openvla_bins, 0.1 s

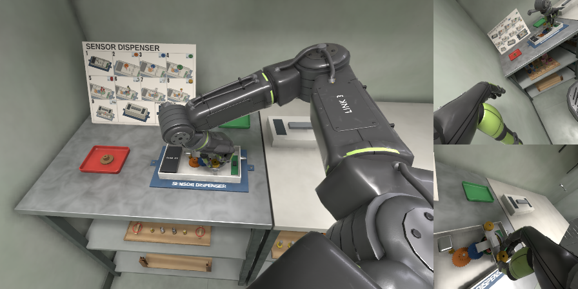R -4 49 614, -1 70 71, 84 -38 39, 18, tips 15 29 125, 24 63 126, 6 62 126, -11 43 56, -22 42 51. L -480 280 105, 0 71 71, 7 71 -70, 96, tips 15 12 123, 21 -106 124, 4 -106 125, -13 -107 122, -28 -104 102. Base. Head -36 45. Camera 1347, 0 -71 -71

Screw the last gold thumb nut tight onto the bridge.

128 128 128 129 106 105 52 127 125 128 128 130 128 128 130 128 128 128 128 128 128 128 128 128 128 128 128 128 255 128 128 128 128 128 128 128 128 128 128 128 128 128 128 128 128 128 128 128 128
